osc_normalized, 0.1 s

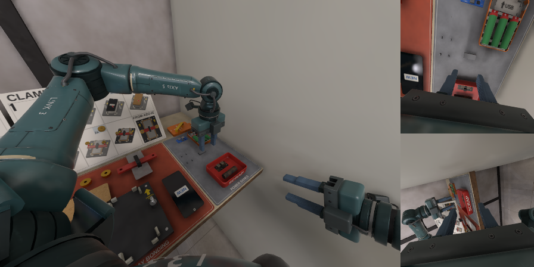R 394 -91 73, 42 80 -43, -19 -39 -90, 50. L 469 177 68, 1 0 -100, 88 -47 1, 44. Base. Head 25 36. Camera 109 38 396, 74 35 -58, 43 -90 0

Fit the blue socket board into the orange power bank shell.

[0.000, 0.000, 0.000, 0.000, 0.000, 0.000, 0.09, 0.046, 0.139, 0.000, 0.005, 0.000, -0.012, 0.20, 0.000, 0.000, 0.000, 0.000, 0.000]
